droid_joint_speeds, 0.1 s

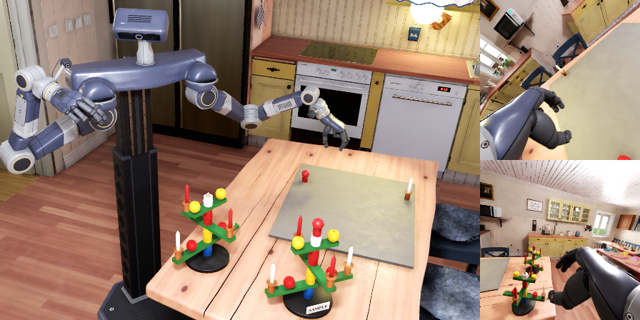R joints 89 76 -19 111 112 -91 32, 338 -302 473, 35 57 -74, 91 0 42, 46, tips 15 16 125, 23 77 126, 6 78 126, -10 40 66, -21 39 59. L joints 89 61 -49 79 43 -79 3, 401 657 178, 1 6 -100, -80 -59 -5, 45, tips 15 -17 125, 24 -77 126, 6 -77 126, -10 -40 66, -21 -39 59. Torso joints 692. Base. Camera 1670 -757 1063, -71 53 -46, 57 82 4

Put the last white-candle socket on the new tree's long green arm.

[0.00, 0.00, 0.00, 0.00, 0.00, 0.00, 0.00, 0.52, 0.000, 0.000, 0.000, 0.000, 0.000, 0.000, 0.000, 0.000, 0.000, 0.000, 0.000, 0.000, 0.000, 0.000, 0.000, -0.21, 0.25, 0.14, -0.94, -0.12, 0.32, -0.15, 0.53, 0.000, 0.000, 0.000, 0.000, 0.000, 0.000, 0.000, 0.000, 0.000, 0.000, 0.000, 0.000, 0.000, 0.000, 0.000, 0.000, 0.000, 0.000, 0.00]
